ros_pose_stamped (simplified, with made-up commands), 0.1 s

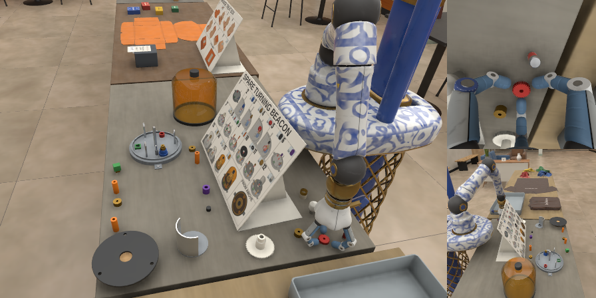R 222 404 -1, -1 0 -100, 36 93 -1, 39, tips 0 -27 133, 24 14 132, -24 13 132. Base. Camera 635 894 722, -20 -77 -60, -97 23 4
pose: {position: {x: 0.2216, y: 0.4035, z: -0.0007}, orientation: {x: -0.181, y: -0.984, z: 0.002, w: 0.003}}
gripper: {position: 0.0386}
thumb: {thumb_x: 0.0000, thumb_y: -0.0274, thumb_z: 0.1326}
index: {index_x: 0.0238, index_y: 0.0135, index_z: 0.1323}
middle: {middle_x: -0.0237, middle_y: 0.0134, middle_z: 0.1322}
base: {forward: 0.0000, left: 0.0000, turn_left: 0.000}

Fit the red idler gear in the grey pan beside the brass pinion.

pose: {position: {x: 0.2215, y: 0.4037, z: -0.0008}, orientation: {x: -0.180, y: -0.984, z: 0.003, w: 0.003}}
gripper: {position: 0.0374}
thumb: {thumb_x: 0.0000, thumb_y: -0.0259, thumb_z: 0.1327}
index: {index_x: 0.0223, index_y: 0.0130, index_z: 0.1323}
middle: {middle_x: -0.0223, middle_y: 0.0134, middle_z: 0.1329}
base: {forward: -0.0001, left: -0.0001, turn_left: 0.000}
